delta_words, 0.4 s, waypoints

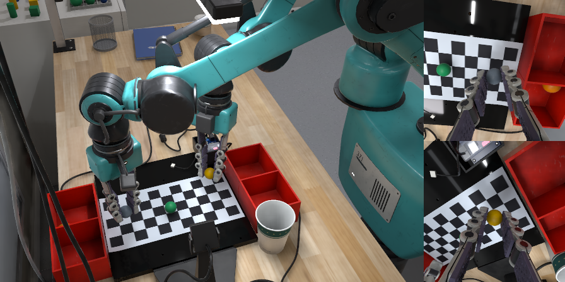R -6 641 660, -5 99 -13, 90 -1 -43, 22. L -172 641 553, -1 100 0, -79 -1 -61, 22. Camera 716, 0 65 76, 100 0 0

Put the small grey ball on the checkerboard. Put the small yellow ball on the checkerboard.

R left 12 down 38 near 5 tipnear 1 tipleft 1 open 14 L right 12 down 39 away 8 tipaway 0 open 14
